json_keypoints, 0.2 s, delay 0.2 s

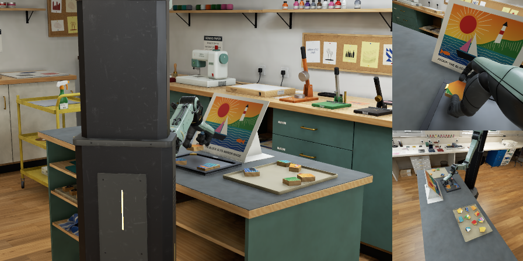R 781 -101 51, 26 28 -92, 73 -68 0, 28, tips 22 24 129, 22 89 130, 8 54 77, -13 52 67. Base. Camera -1591 -321 599, 98 9 -20, 9 -100 0
{"arm": {"points": [749.7, -134.2, 162.2, 763.6, -84.7, 51.1, 798.9, -117.8, 51.3], "thumb": [22.4, 23.9, 129.2], "index": [21.9, 89.1, 130.4], "middle": [8.2, 53.8, 76.6], "ring": [-13.4, 51.7, 67.4]}, "base": [0.0, 0.0, 0.000]}

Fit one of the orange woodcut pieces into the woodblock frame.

{"arm": {"points": [755.5, -130.0, 154.9, 773.2, -83.6, 44.4, 798.3, -105.0, 44.4], "thumb": [21.9, 29.4, 127.2], "index": [23.1, 80.2, 127.5], "middle": [8.2, 53.8, 76.0], "ring": [-13.4, 51.4, 68.0]}}
